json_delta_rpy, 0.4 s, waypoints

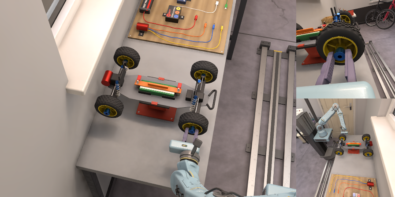R 474 -188 128, -1 -100 0, -100 1 4, 23. Base. Camera 473 459 1301, 14 -54 -83, -97 -23 -2

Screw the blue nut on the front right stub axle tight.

{"arm": {"position": {"x": 2.1, "y": 0.0, "z": -8.1}, "rotation": {"roll": -0.7, "pitch": -45.4, "yaw": -0.1}, "grip": 0.19}, "base": {"forward": 0.0, "left": 0.1, "turn_left": 0.0}}
